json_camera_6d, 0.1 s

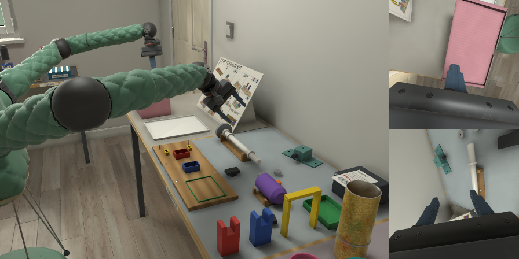R 149 -65 1221, 65 56 51, -67 74 4, 68. L -225 -333 1848, 11 98 15, -93 16 -32, 0. Base. Camera 643, -2 -92 -40
{"right": {"position": [0.149, -0.065, 1.221], "rotation": [0.353, 0.369, -0.860, -0.669, 0.742, 0.045], "gripper": 0.068}, "left": {"position": [-0.225, -0.333, 1.848], "rotation": [0.336, 0.099, -0.937, -0.935, 0.156, -0.319], "gripper": 0.000}, "base": [0.000, 0.000, 0.000]}

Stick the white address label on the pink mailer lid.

{"right": {"position": [0.182, -0.048, 1.184], "rotation": [0.352, 0.369, -0.860, -0.660, 0.749, 0.052], "gripper": 0.068}, "left": {"position": [-0.225, -0.333, 1.849], "rotation": [0.336, 0.100, -0.937, -0.935, 0.155, -0.319], "gripper": 0.000}, "base": [0.000, 0.000, 0.000]}
